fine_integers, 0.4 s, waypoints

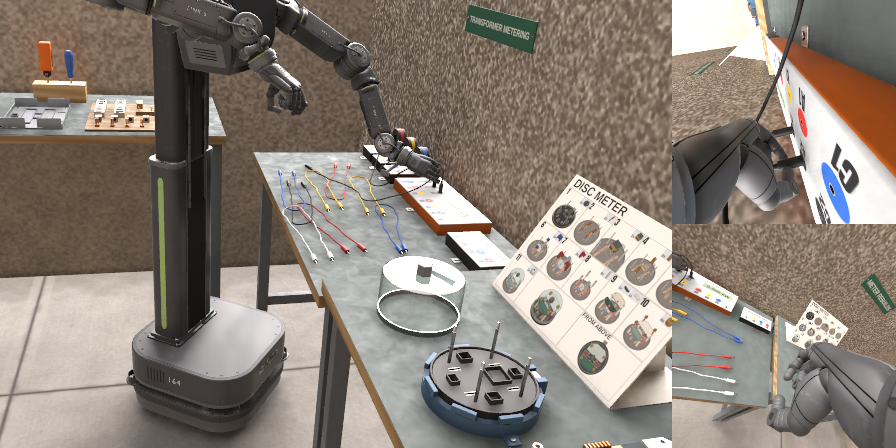R 393 -345 357, 0 0 -100, 99 17 0, 12, tips 14 22 91, 14 56 91, 5 37 63, -8 34 56, -18 33 50. L 645 285 56, 69 49 -52, -65 74 -16, 2, tips 14 -27 91, 15 -47 93, 5 -37 54, -9 -36 48, -18 -35 44. Base. Camera 983 -1646 731, -30 87 -40, 93 36 8
39346,-34483,35692,20201,24020,52,1170,1403,2226,9073,1449,5646,9149,507,3665,6272,-831,3380,5568,-1785,3307,5004,64544,28505,5564,-8360,19631,2525,227,1443,-2714,9132,1543,-4670,9259,519,-3733,5407,-870,-3560,4804,-1806,-3474,4364,0,0,0

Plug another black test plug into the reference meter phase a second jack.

39314,-34491,35684,20193,24011,49,1182,1406,2218,9074,1445,5657,9153,503,3667,6284,-763,3387,5569,-1722,3309,5009,62582,27132,7369,-8370,19647,2521,891,1453,-2289,9155,1463,-5617,9164,519,-3733,5936,-854,-3404,5398,-1779,-3315,4849,4,-4,1
